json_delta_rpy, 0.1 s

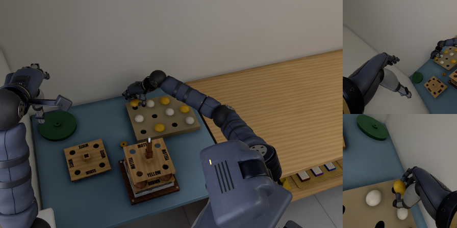R 702 -333 64, 0 0 -100, 97 23 0, 23, tips 16 20 107, 17 72 107, 6 45 63, -10 42 56, -22 41 52. L 550 140 594, 24 -24 -94, -67 67 -34, 96, tips 15 12 123, 21 -106 124, 4 -106 125, -13 -107 122, -28 -104 102. Base. Camera -2 390 1199, 36 -53 -77, -78 -63 7

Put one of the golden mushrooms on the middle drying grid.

{"right": {"position": {"x": -8.4, "y": 9.1, "z": 9.5}, "rotation": {"roll": 0.0, "pitch": -0.1, "yaw": 2.1}, "grip": 0.08}}
